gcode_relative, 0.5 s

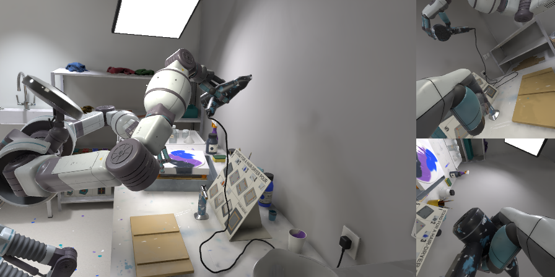R 826 -147 1372, 80 -21 -57, 37 91 19, 60, tips 22 16 153, 31 97 154, 7 96 154. L 607 20 992, 29 -40 -87, -53 69 -49, 0, tips 30 -54 100, 26 -60 154, 9 -54 93. Base. Camera 378 -1386 1560, 29 92 -27, 96 -28 8

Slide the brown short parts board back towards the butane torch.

T1 G91 G1 X20.1 Y74.4 Z-0.6 A-0.2 B0.1 C2.9 S46.0
T2 G91 G1 X0.0 Y0.0 Z0.3
M100 (base) -15.7 -29.2 -3.1
